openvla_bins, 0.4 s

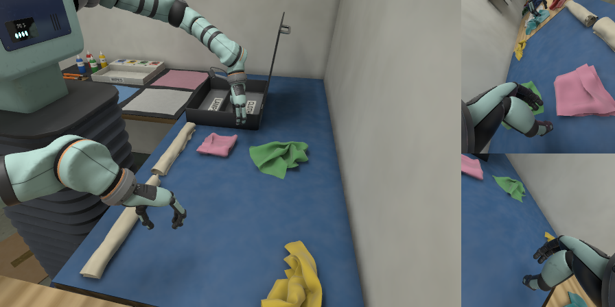R -136 139 539, 2 81 58, 98 -12 13, 34, tips 13 16 104, 18 63 105, 4 63 105. L 22 -120 921, -2 74 67, -29 -65 70, 33, tips 12 -17 105, 18 -62 106, 4 -62 105. Base. Camera 527, 0 -81 -58

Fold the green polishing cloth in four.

128 128 128 128 128 128 109 128 128 128 128 128 128 128 128 128 139 125 125 116 108 111 104 128 128 128 128 128 128 128 128 128 128 128 128
